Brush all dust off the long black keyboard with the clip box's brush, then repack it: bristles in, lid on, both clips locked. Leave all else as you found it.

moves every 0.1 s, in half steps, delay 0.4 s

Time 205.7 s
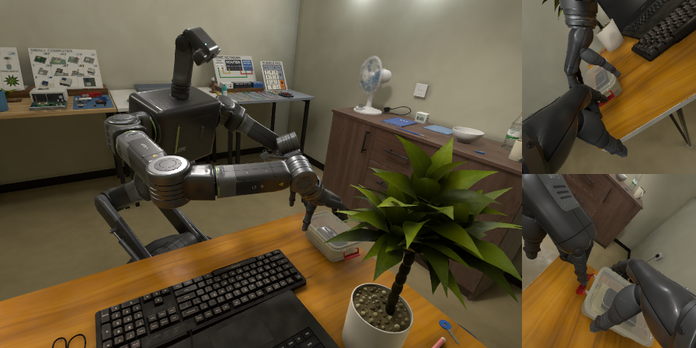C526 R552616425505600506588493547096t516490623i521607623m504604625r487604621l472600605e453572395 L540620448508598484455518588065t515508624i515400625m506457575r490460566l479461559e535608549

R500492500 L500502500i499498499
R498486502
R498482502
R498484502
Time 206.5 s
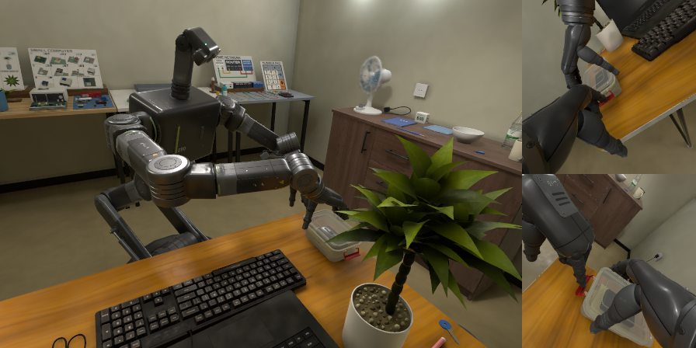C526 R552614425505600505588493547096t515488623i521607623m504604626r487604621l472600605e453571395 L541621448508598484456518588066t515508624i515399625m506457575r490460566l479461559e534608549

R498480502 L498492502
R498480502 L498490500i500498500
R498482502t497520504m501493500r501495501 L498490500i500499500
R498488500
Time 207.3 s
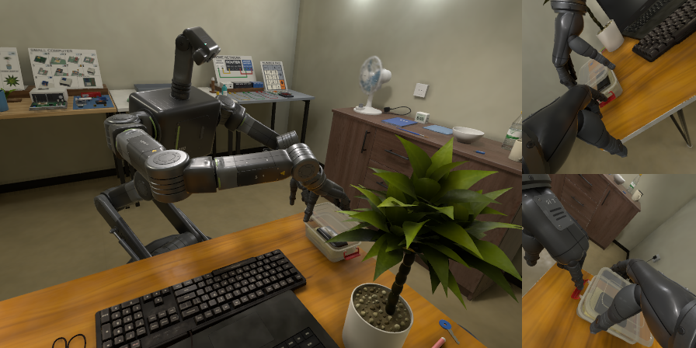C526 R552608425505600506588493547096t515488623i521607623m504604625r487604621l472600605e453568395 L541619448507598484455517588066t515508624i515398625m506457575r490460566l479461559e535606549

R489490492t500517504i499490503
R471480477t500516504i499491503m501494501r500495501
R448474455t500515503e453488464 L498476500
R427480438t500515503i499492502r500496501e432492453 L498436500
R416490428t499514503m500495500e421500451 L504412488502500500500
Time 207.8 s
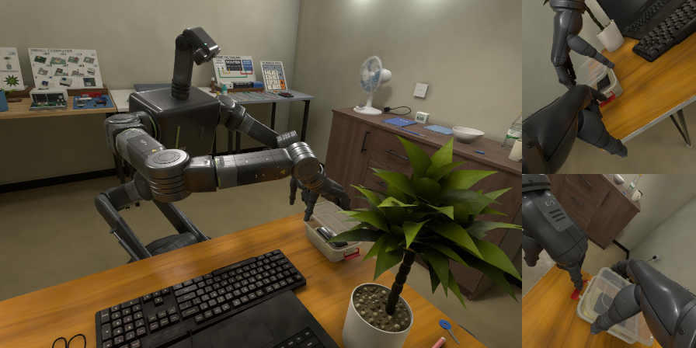C526 R552607425505600506588493547096t514488623i521607623m504604625r488604621l472600605e453568395 L541619448507598484455517588066t515508624i515398625m506457575r490460566l479461559e535606549

R414494426e420508457 L513416468506502501500
R415496424t499512503i500493502e419508463 L527444442508502503500
R414494426i500494502e420506469 L538474423509500505500
R432496443 L544498412511500506500
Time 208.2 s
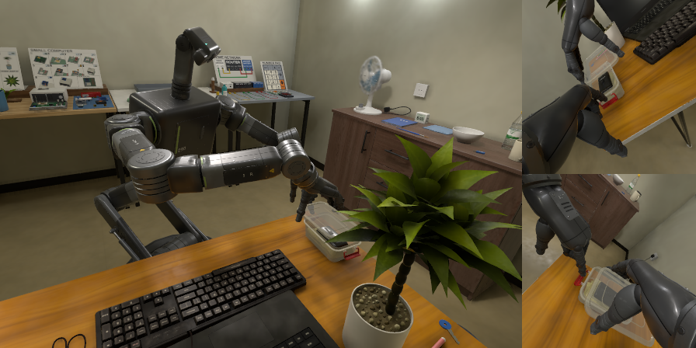C526 R544604417506600505588493547096t515488623i521607624m504604626r487604621l472600605e444566388 L541614448507598484455517588066t515508624i515398625m506457575r490460566l479461559e537604548

R464496472 L547508408513500506500
R491498495500500502500 L546510410512500504500
L548510410512498504500
L537506429508500503500
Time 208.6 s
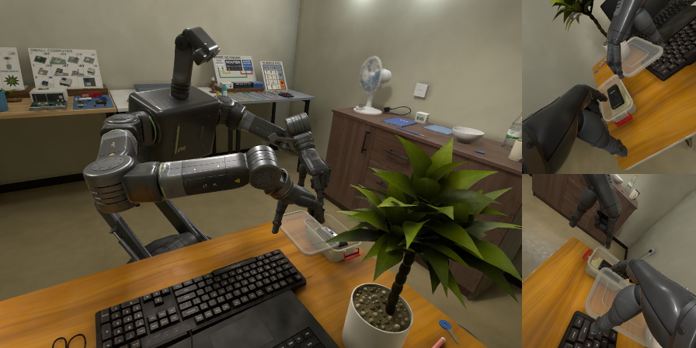C526 R527603402506600505588492547096t514488623i521606624m504603625r487604621l472600605e427567380 L546603438505599489456512589066t515508624i515398625m506457575r490460566l479461559e539594534

L518502462
hold
L501498504498498498500
hold
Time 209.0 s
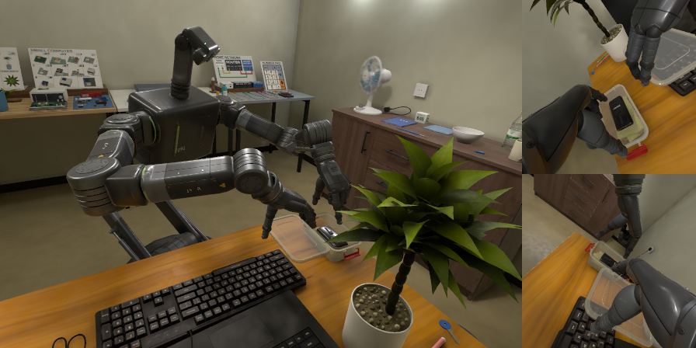C526 R522603398505600506588493547096t514488623i521606624m504603625r487604621l472600605e423568379 L555605420500600499455501589066t515508624i515398625m506457575r490460566l479461559e534586515

hold
Rt500512503 L500498502
hold
hold
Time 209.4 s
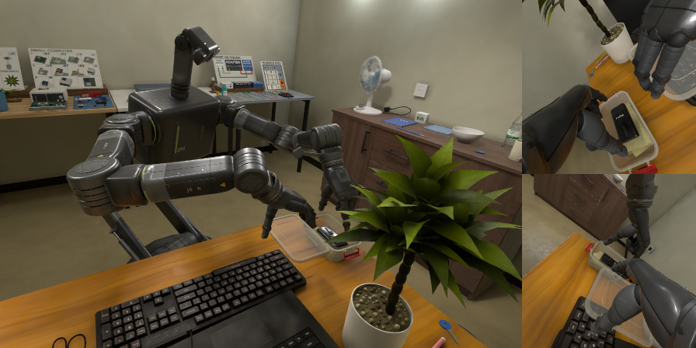C526 R522603398505600506588493547096t514488623i521606624m504603625r487604621l472600605e423568379 L557605415499600500455500589066t515508624i515398625m506457575r490460566l479461559e532583509

R499498504 L501496506
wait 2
L500498502
hold
L500502502
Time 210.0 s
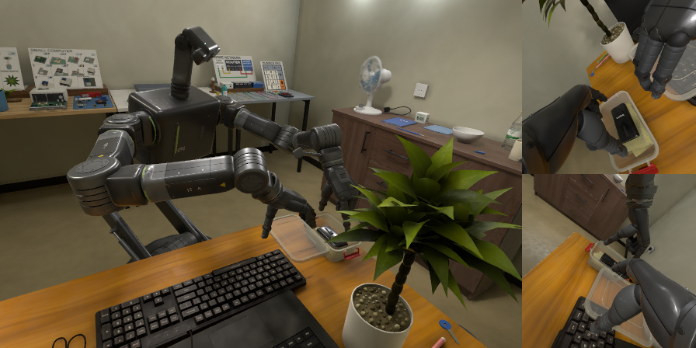C526 R522603398505600506588493547096t515488623i521606624m504603625r487604621l472600605e423568379 L557605415500600500455500589066t515508624i515398625m506457575r490460566l479461559e532583509

L498522500500506500500
L498546498500510500500
L498554498
L500546500
L500538502
L499534504
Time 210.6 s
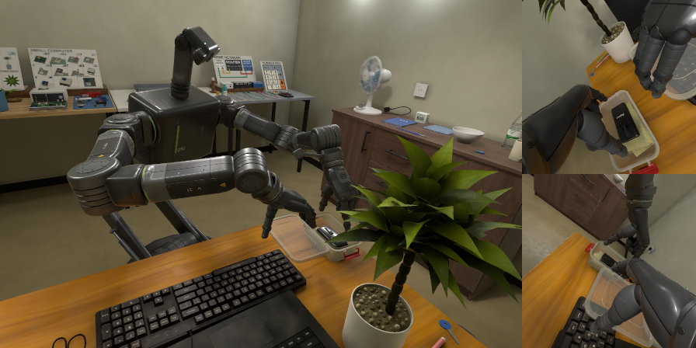C526 R522603398505600506588493547096t515488623i521606624m504603625r487604621l472600605e423568379 L558607415500600500456500590066t515508624i515398625m506457575r490460566l479461559e532584509

L497524504
hold
L500498502
hold
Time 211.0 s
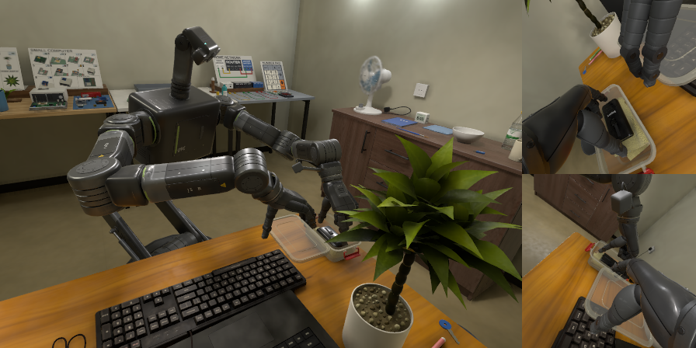C526 R522603398505600506588493547096t515488623i521606624m504603625r487604621l472600605e423568379 L558617414500600500459500591066t515508624i515398625m506457575r490460566l479461559e531589510

hold
hold
Lt500494500i500506500
Lt500489500i500511500
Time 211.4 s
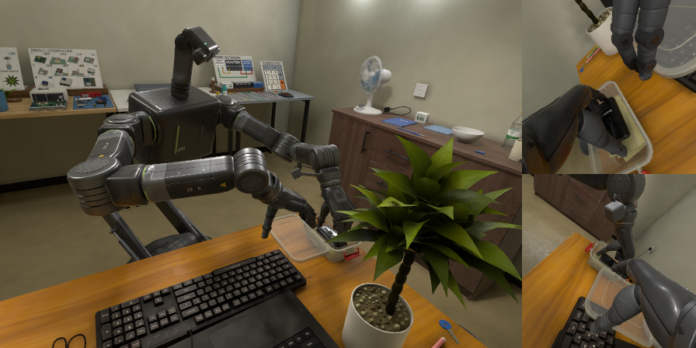C526 R522603398505600506588493547096t515488623i521606624m504603625r487604621l472600605e423568379 L558620414500600500459500591066t515508624i515398625m506457575r490460566l479461559e531591511

Lt500494501i500505501m500500499r500500499
Lt500488501i500511502m500500497r500500497l500500498
Rt499511503i500493502m500496501 Lt500480502i501520503
Lt500478501i501523501m500500497r500500497l501500497
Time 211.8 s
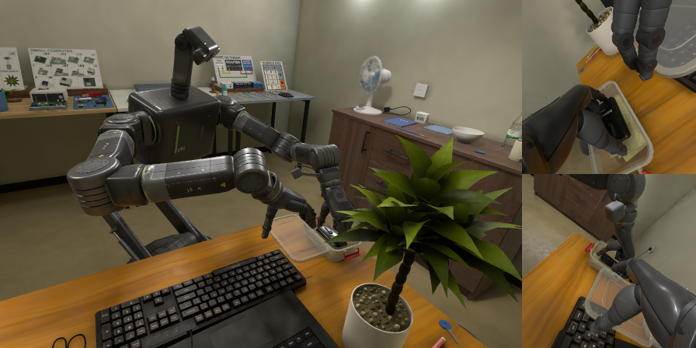C526 R522603398505600506588493547096t515488623i521606624m504603625r487604621l472600605e423568379 L558620414500600500459500591061t515505625i515402625m506457575r490460566l479461559e531591510

Lt501478501i501523501m500500497r500500497
Lm500500497r500500497l501499497
Lm500500497r500500497
Li501521501m500500497r500500497l500500498
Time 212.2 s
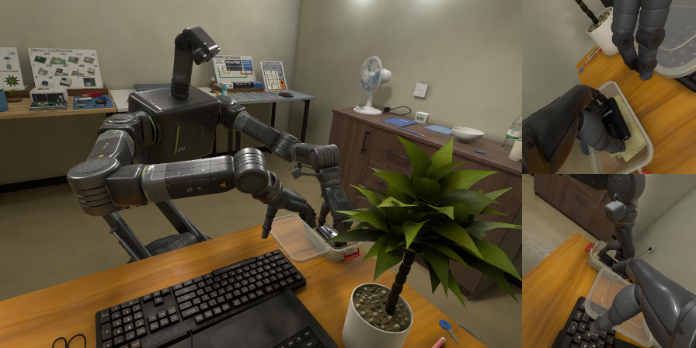C526 R522603398505600506588493547096t515487623i521606624m504603625r487604621l472600605e423568379 L558620414500600500459500591056t515501625i515405626m506456572r490460564l479461558e531591510

Lm500500497l500500498
L499492504m500500497r500499497l500500498
L499462504
L499430504m500500497l500499499
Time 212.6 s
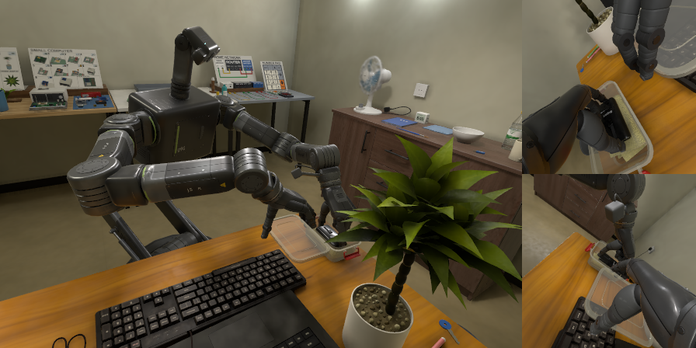C526 R522603398505600506588493547096t515486622i521606624m504603626r487604621l472600605e423568379 L558620414500600500459500591056t515502625i515406626m506456568r490460560l479460554e531591510

L505408507499502496500
L512412516498502490500m500499498r499499499l500499499e515454506
L527430533495504479500
R507498507 L539454547494506471500
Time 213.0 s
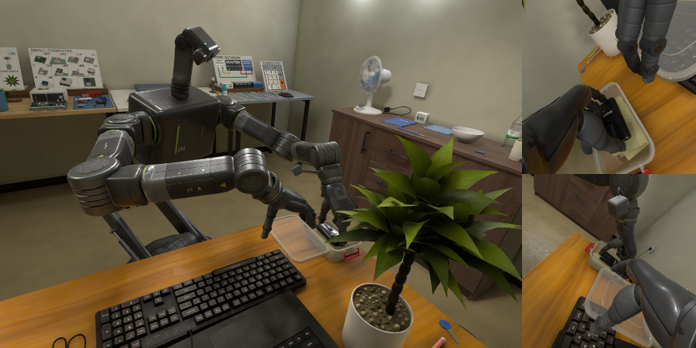C526 R522603398505600506588493547096t515486622i521606624m504603626r487604621l472600605e423568379 L558616414500600500459500591056t515501625i515406626m506456565r491459557l479460552e531590510

R535502532498502502500 L546472554493508465500r500498499l500499499
R566504559497504504500 L546482554493508465500
R586506574495506503500 L546486554493508465500
R589504577495506503500e594486545 L547486552495508465500
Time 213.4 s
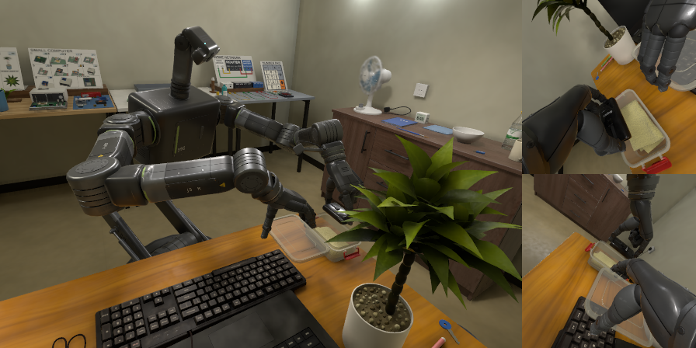C526 R522603398505600506588493547096t515486622i521606624m504603626r487604621l472600605e423568379 L562601418510599498461506592056t515501625i515406626m506455563r490459557l478459551e534582512

R587504576493506503500e593484553 L545484552495508465500
R585504576494506501500e592486559 L545484552493508465500
R584508574496506501500e592492569 L545484552493508465500
R580512569496506501500 L547486552493508465500
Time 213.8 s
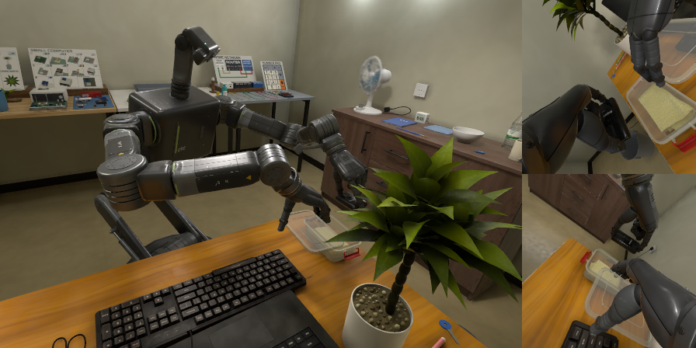C526 R536605409503600504590496544096t515486622i521606624m504603626r487604621l472600605e435567383 L572597428534594492469519593056t515502625i515406626m506455563r490457556l478458551e539585525

R560528554496506501500 L547486552493508465500
R535546534 L543488549495508467500
R514544512 L526490530497506477500
R504532503t501512503
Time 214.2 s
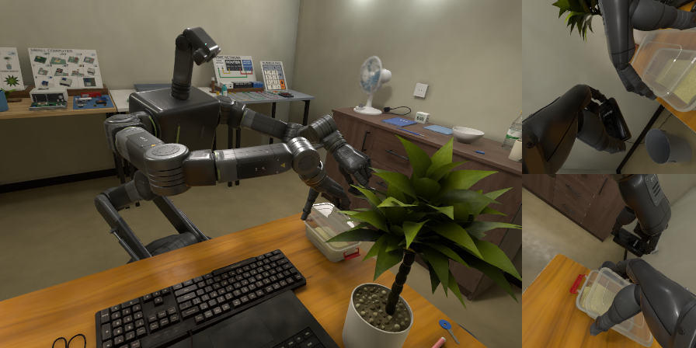C526 R553606423500600501591499541096t515486622i521606624m504603626r487604621l472600605e453564395 L582594438555582486480529594056t515502625i515406626m506455563r490457556l478458551e542587538

L498496500
R496504499
hold
hold
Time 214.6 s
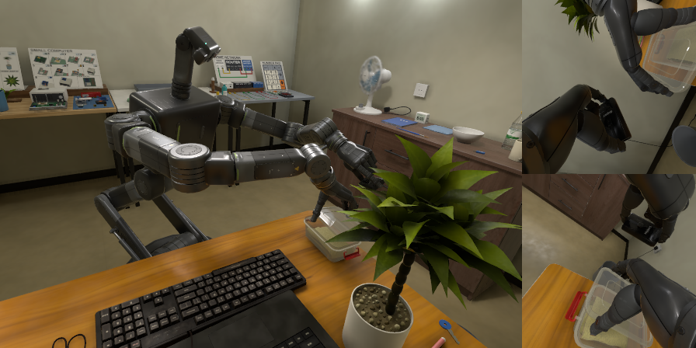C526 R560614430499600499592501539096t515486622i521606624m504603626r487604621l472600605e462567404 L590592446568571481490534593056t515502625i515406626m506455563r490457556l478458551e542590550

hold
Rt499511503i500493502
hold
L496498497
hold
L496498497
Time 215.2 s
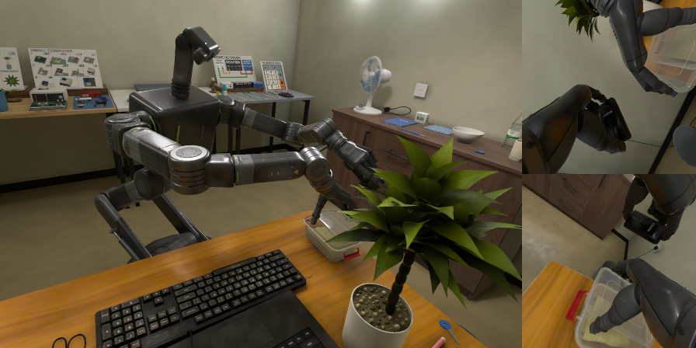C526 R560616429500600499592500539096t515487623i521606624m504603626r487603622l472600605e462568404 L591592446569570481491534593056t515502625i515406626m506455563r490457556l478458551e542590550

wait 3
Rt499506502i500497501m500498500r500499500
Rt501500500i500499500m500499500r500500501
Rt500499499i500501499m500501500r500501500l500501500
Rt500499499i500502499m500502500r500502500l500502499
Rt501499499i500503499m500503500r500502500l500502499
Rt499498499i500502499m500503499r500502500
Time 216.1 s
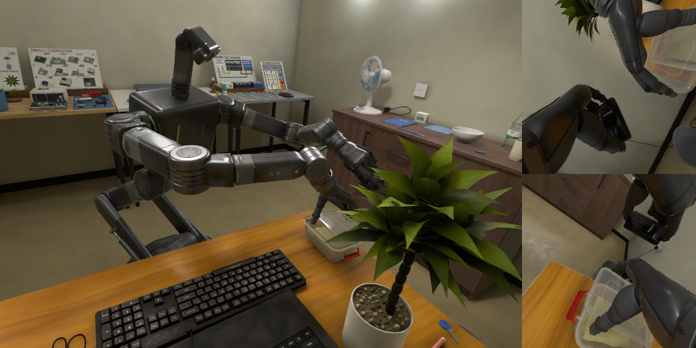C526 R560616429500600499592501539096t515486622i521606624m504603626r487603622l472600605e462568404 L590592445569570481491534593056t515502625i515406626m506455563r490457556l478458551e542590550

hold
Rt499499499
Rt501501499
Rt501500499
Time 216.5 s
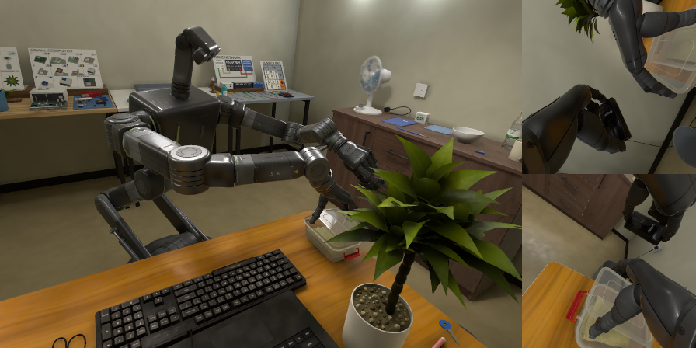C526 R560616429500600499592501539096t516483621i521609622m504605626r487606622l472601604e462568404 L590592445569570481491534593056t515502625i515406626m506455563r490457556l478458551e542590550

Rt503500499
Rt500493497i500501500r500501499l500503498
Rt499494496i500498501m500498500r500498500l500501500
hold
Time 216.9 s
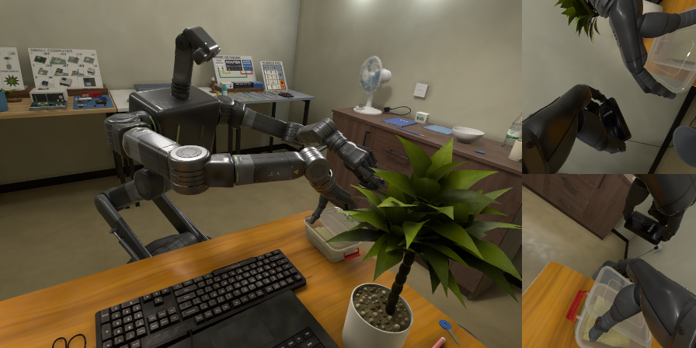C526 R560616429500600499592501539096t516480618i521610622m504607625r487607622l472602604e462568404 L590592445569570481491534593056t515502625i515406626m506455563r490457556l478458551e542590550

R498488500t499504502i500500501m500504498r500505498l501503498
R496470499t498510506i500501500r500506498l500505497
R496456499t500509506l500505497
R498452502t501505503i500502499
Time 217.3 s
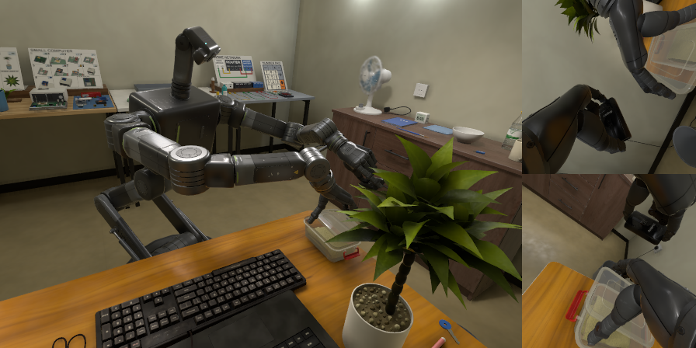C526 R560616429500600499592501539096t516474616i521609622m504606625r487606621l472603603e462568404 L590592445569570481491534593056t515502625i515406626m506455563r490457556l478458551e542590550

R498462502
Ri500505498l500501499
Ri500503498
hold
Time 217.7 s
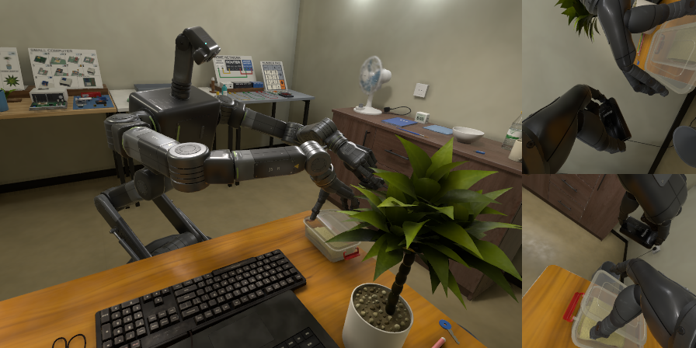C526 R560610429500600499592500539096t514483621i521607624m504611623r487611620l472608600e462566403 L590592445569570481491534593056t515502625i515406626m506455563r490457556l478458551e542590550

Rl500501499
Rl500501499
hold
R496496497l500501499
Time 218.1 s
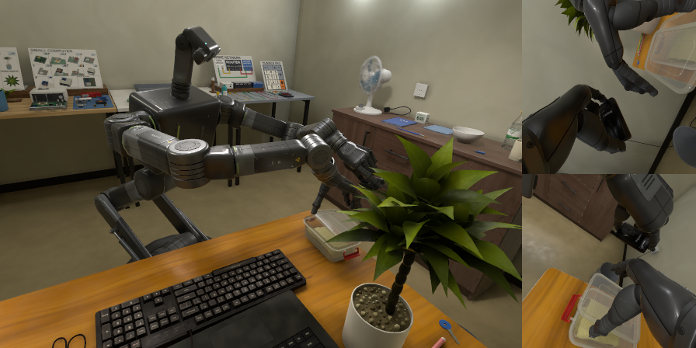C526 R560607430500600499592500539096t515483621i521610622m504611623r487611620l472607601e462564404 L590592445569570481491534593056t515502625i515406626m506455563r490457556l478458551e542590550

hold
hold
R496498499l499503498
hold
hold
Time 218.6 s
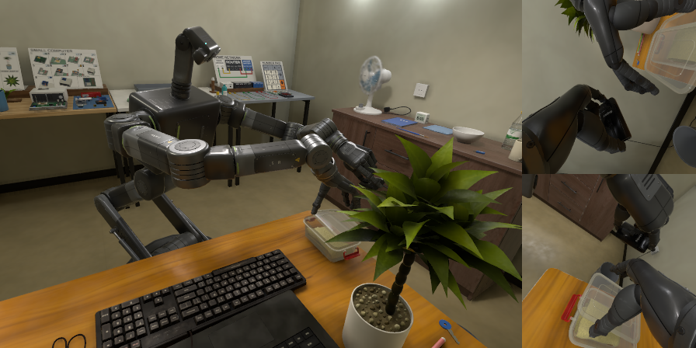C526 R560607429500600499592500539096t515484621i521608623m504611623r487611620l473604602e462564404 L590592445569570481491534593056t515502625i515406626m506455563r490457556l478458551e542590550

R496458499500502500500t500504502i500495502m500498502r500496502l499497502e503476505
R495418495502506500500t500510503i500490502m500492502r500491502l499492504e499454504
R490400488506514501500t500513503i500487502m500488502r500487502l499490505
R485414481510522504500t499511502i500488500m500488501r500489501l500491504
R483428477513530506500t499505501i500489500m500490501r500488500l500492503
R482438475513532506500t500506500i500489500m500488500r500489500l500489501
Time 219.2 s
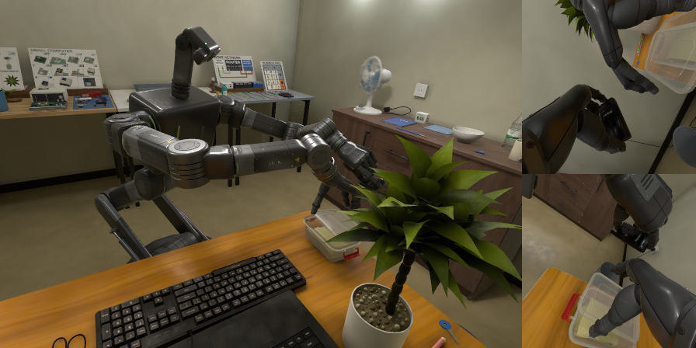C526 R560605429500600499592501538096t515484621i521607624m504611623r487611620l473602603e462563404 L590592445569570481491534593056t515502625i515406626m506455563r490457556l478458551e542590550

R482446475513532506500t500510500i500488500m500488500r500489500l500488501
R482450475514532504500t500510500i500489500m500488500r500488500l500489500 L492496497498500498500
R480454473514534504500t500510500i500490500m500488500r500488500l500496500 L468492487496502487500
R480454473514532504500t500510500i500495500m500488500r500489500l500497500e485472494 L442488473495506477500
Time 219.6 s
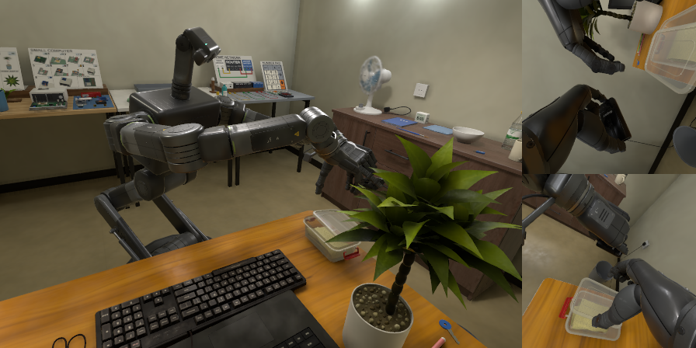C526 R558588426498600505597501525082t515497625i521591625m504597625r487596622l472591609e460554403 L590592445569570481491534593056t515502625i515406626m506455563r490457556l478458551e542590550

R480454473513532506500t500510500i500496500m500495500r500495500 L427484464495506469500
R482452473513532506500t500510500m500495500r500497500 L425484462495506467500
R482456475513532506500t500502500i500496500m500498500 L425486462495506467500e488526474
R482456475514532504500t500501500i501500500 L427486462495506469500
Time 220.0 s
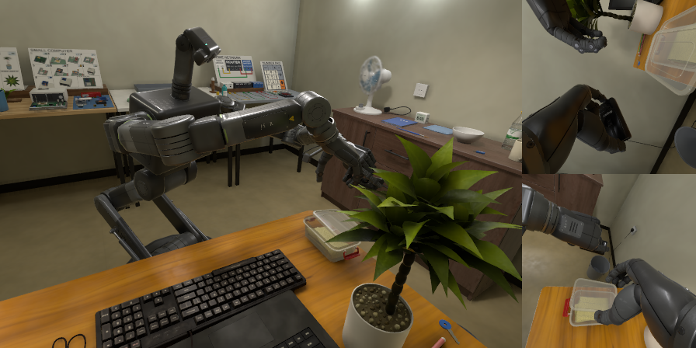C526 R555578421497599515600503503057t515508625i521577626m504582625r487581622l472577610e457549401 L589591444571568480492536593056t515502625i515406626m506455563r490457556l478458551e542591550

R480456475513532506500t500502500i501500500r500499500 L427486464495506469500
R481458477511530506500i500501500 L425488464495508467500
R488472486508520503500 L427486462495508467500
L429486463495508467500
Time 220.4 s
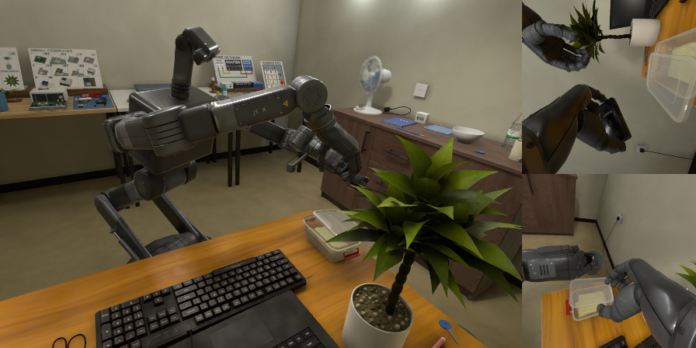C526 R551569416498597525598507481040t515518625i521573626m504574625r487575622l472576610e453543400 L575588437582550474504539592056t515502625i515406626m506455563r490457556l478458551e539597546

L429486465495506467500
R498498502500500500500 L432488467494506471500e485520465
L455490479495504481500
hold
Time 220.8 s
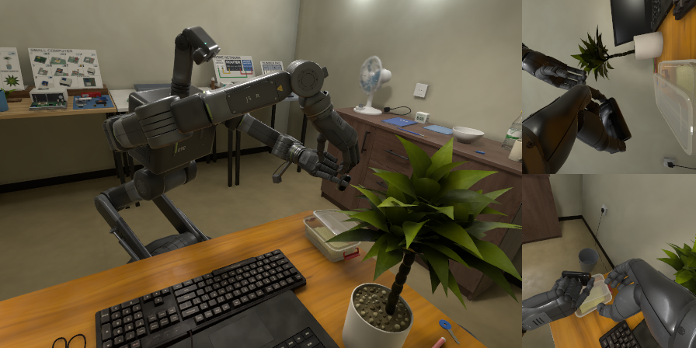C526 R549561412500594533592513463038t515520625i521573626m504574625r487574622l472576610e451539399 L561585429590530469518540590056t515502625i515406626m506455563r490457556l478458551e536602539

hold
hold
hold
hold
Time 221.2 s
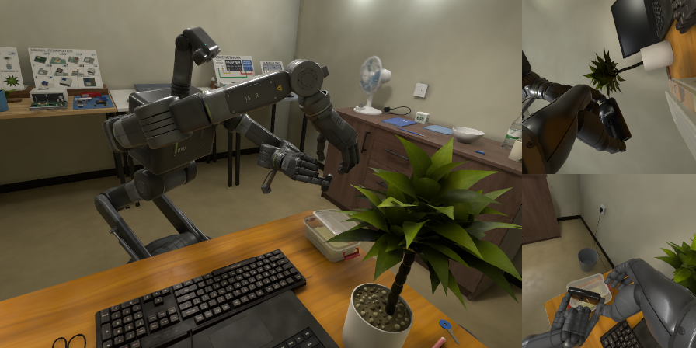C526 R548562412500594533592513462038t515520625i521573626m504574625r487574622l472576610e451539399 L548582422593512464529539588056t515502625i515406626m506455563r490457556l478458551e533606533

hold
R500498502 L500498502
hold
L499498504
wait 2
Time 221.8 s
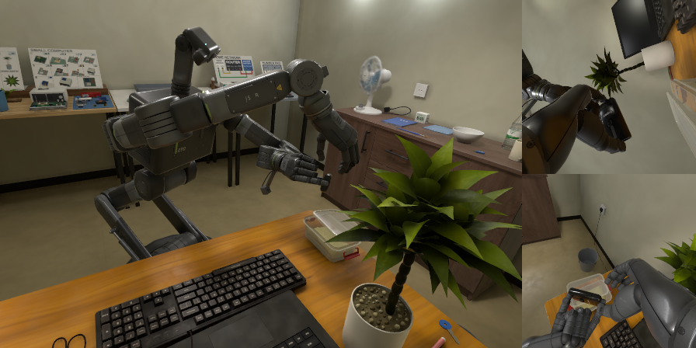C526 R548561412500594533592513462038t515520625i521573626m504574625r487574622l472576610e451539399 L548582422593511464529539587056t515502625i515406626m506455563r490457556l478458551e533606533

Lt501477501i501520501
R499512506500500502500
R502538514499500504500
R503556521e505518495
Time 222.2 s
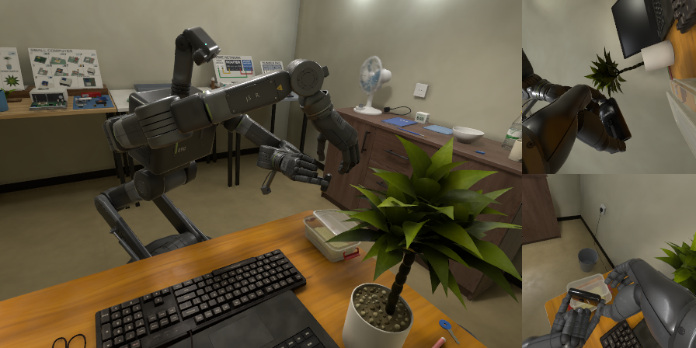C526 R549561412500594533592513462038t515520625i521573626m504574625r487574622l472576610e451539399 L548582423593511464529539587056t515502625i515406626m506455563r490457556l478458551e533606533

R501554520500500502500 L500498500
R497546518
R495546517
R496536514
Rt499496500
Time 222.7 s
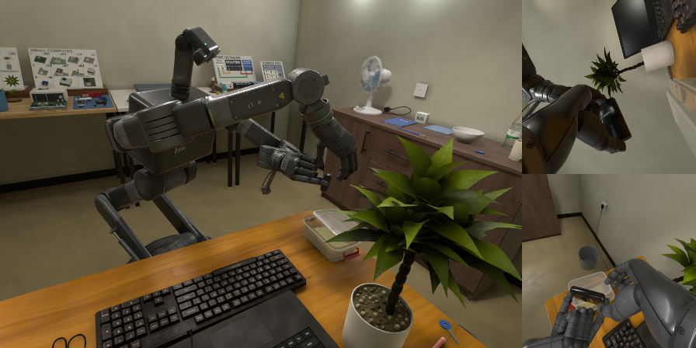C526 R549568414498594533592515462038t515520625i521573626m504574625r487574622l472576610e452541399 L549582423593511464529539587056t515501625i515405626m506455563r490457556l478458551e533606533

Rt499493500
Rt498492500
R495502503t498490501
Rt499497501i500497500m500497500r500497500l500498500
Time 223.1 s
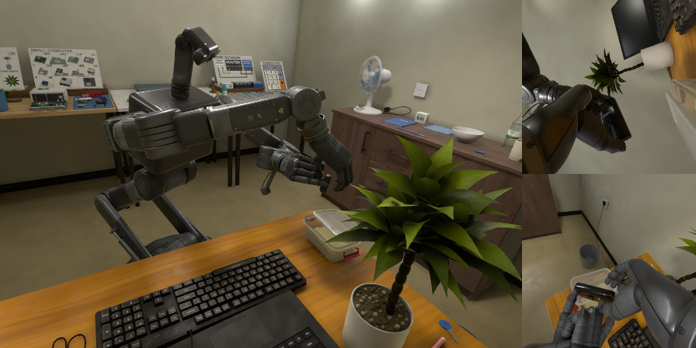C526 R549577417499594533591515462033t516526624i521573626m504574625r487574622l472576610e451545397 L548583422593511464530539587056t515501625i515405626m506456562r490457556l478458551e533607533

Rt499500501i500495500m500495500r500495500l500496500
Rt499501501i500494500m500495500r500494500
Rt499501501i500494500m500495500r500494500l500496500
Rt499501501i500494500m500495500r500494500l500495500
Rt499502501i500494500m500495500r500494500l500495500
R498500502t499502500i500494500m500495500r500494500l500494500
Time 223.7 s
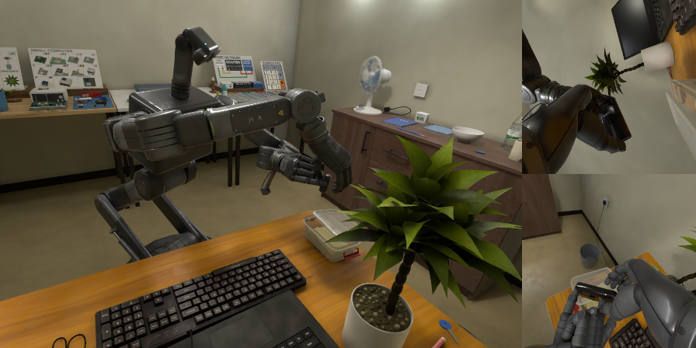C526 R549577417498594533591515462029t516527624i521570626m504571625r487571622l472575610e451545397 L548583422593511464530539587056t515501625i515405626m506456562r490457556l478458551e533607533

Rt499498500i500494500m500495500r500494500l500494500 L500496502500500500500
Ri500499500m500495500r500499500l500494500
Ri500500499m500495500l501494500
Rt500506498i500494498m500499499r500498499l501493500
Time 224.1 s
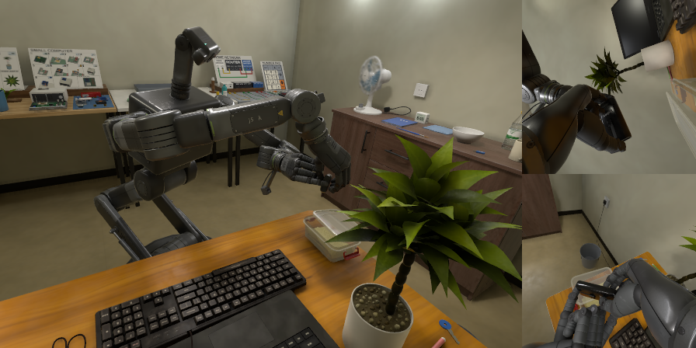C526 R549577417498594533591515462019t516531624i521564626m504566625r487565622l472570610e451545397 L548582422593511464529539587056t515501625i515405626m506456562r490457556l478458551e533606533

Rt501517495i499488496m500497498r500497499
Rt502527490i499483494m500494496r500496498
Rt502528489i499482494m501492497r501496498
Ri499482493m501492497
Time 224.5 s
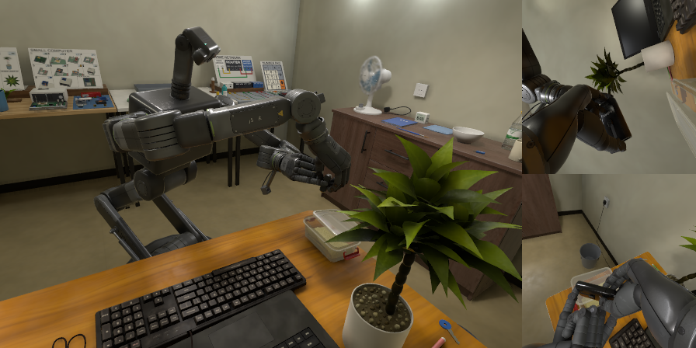C526 R549578417498594533591515462016t516530624i521561626m504561626r487561622l472562610e451545397 L548582423593511464530539587056t516501625i516405626m506455563r490457556l478458551e533606533

hold
hold
Ri500481493 Lt500483501i500516501
Lt500494501i500505501
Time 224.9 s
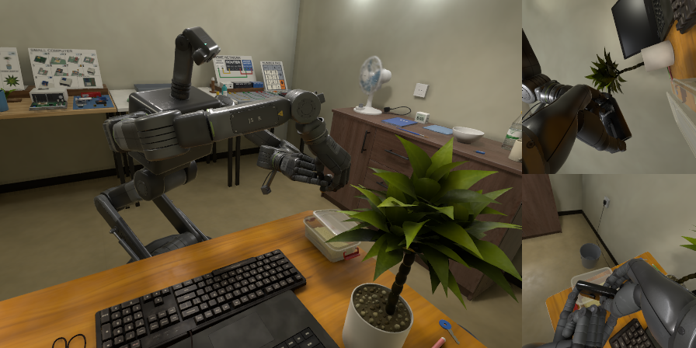C526 R549578417498594533592515463012t516533624i521560626m504560625r487560621l473556610e451545397 L548582423593511464530539587056t516501625i516405626m506455563r490457556l478458551e533606533

Lt500501500i500499500
Lt500501500i500499500
Lt499501500i500499500
Lt499502500i500498500
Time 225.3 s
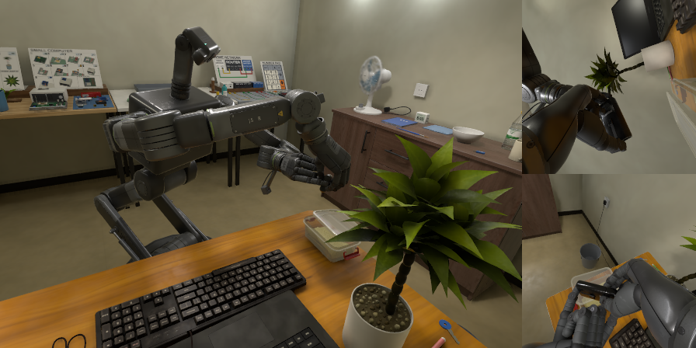C526 R549578417498594533592515463012t516533624i521560626m504560625r488560621l473556610e451545397 L549582423593511464530539587056t517501625i515405626m506455563r490457556l478458551e533606533

Lt499502500i500498500
hold
hold
hold
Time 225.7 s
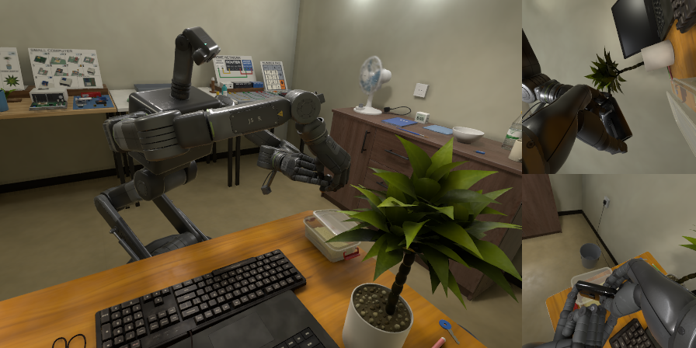C526 R549578417498594533592515462012t517533624i521560626m504560625r488560621l473556610e451545396 L549582423593511464529539587060t517504625i515402626m506455563r490457556l478458551e533606533

L493498503
L476494510501500504500
L458492522503500507500m500500501r500501501l500500501
Rr500498499 L457496532505488509500t500501500i500499500m500501505r500502504l500502504
L466504537504472511500t499502500i500498500m500502507l501503504
L476510537504462511500m500502508r500501507l500501503
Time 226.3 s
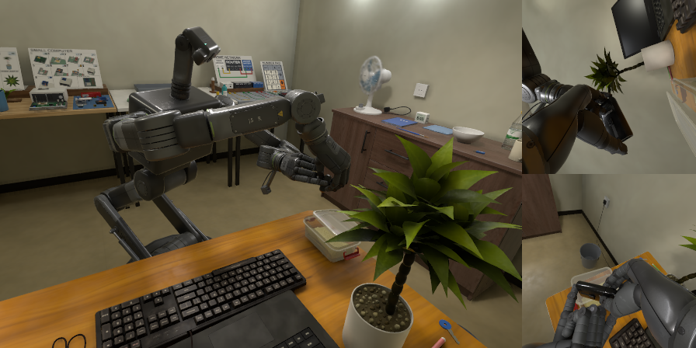C526 R549578417498594533591515462012t517533624i521560626m504560625r488560621l473556610e451545396 L548582423593511464529539587063t516506625i515401626m506455563r490457556l478458551e533606533

L482512536505460509500i500499500m500500506r500501505l501502503e474514449
L487512534505458509500m500499504r500501504l501502503e474510449
L487510532503460509500t500501500r500500502l501501503
L491506521501474504500m500500502r500500502
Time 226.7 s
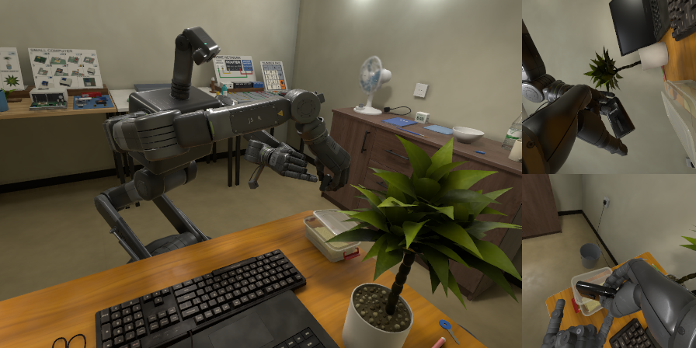C526 R549578418498594533592515462012t517533624i521560626m504560625r488560621l473556610e451545396 L541583429595518475517538591064t516507625i515400625m506457568r490459560l478460554e531608531

L494502511502488502500m500500501
L499498504l500500501
Ll500500501
hold
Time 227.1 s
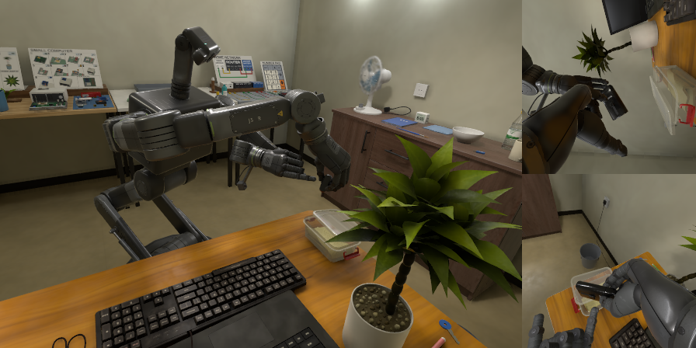C526 R549578417498594533592515462012t517533624i521560626m504560625r488560621l473556610e451545397 L539586437597524501490536593066t515508624i515399625m506457573r490460565l479462558e526611521

L501496496500494500500l500499501
L506498489502484502500
L510498485502482502500
L514500488
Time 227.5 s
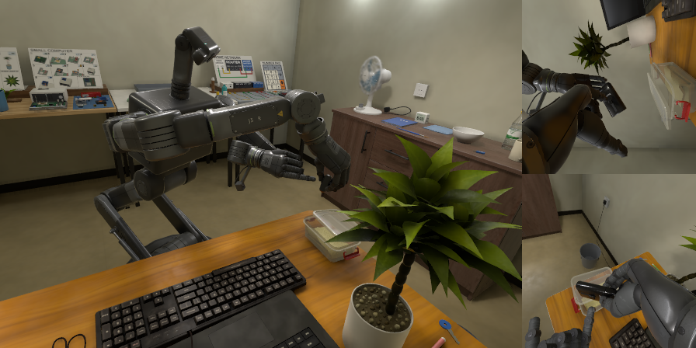C526 R549578417498594533592515462012t517533624i521560626m504560625r488560621l473556610e451545397 L538586437597525504487535593066t515508624i515398625m506457574r490460566l479462559e525612520

L516504499500496500500
L512506512
L508508524
L508510528
